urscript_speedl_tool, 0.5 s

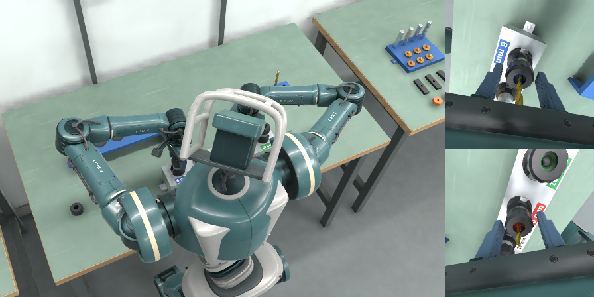R 151 1368 999, 0 100 0, 88 0 -48, 52. L -68 1370 890, 1 100 0, -58 0 82, 52. Base. Camera 2307, 5 82 57, 100 -6 0

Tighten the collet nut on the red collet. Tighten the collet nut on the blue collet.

speedl(in_tool([-0.001, -0.001, 0.000, 0.01, 0.01, -1.21]), a=5) # right
rq_move(134) # right
speedl(in_tool([0.000, 0.000, -0.002, 0.01, 0.00, -1.22]), a=5) # left
rq_move(134) # left
set_base([0.000, 0.000, 0.000])
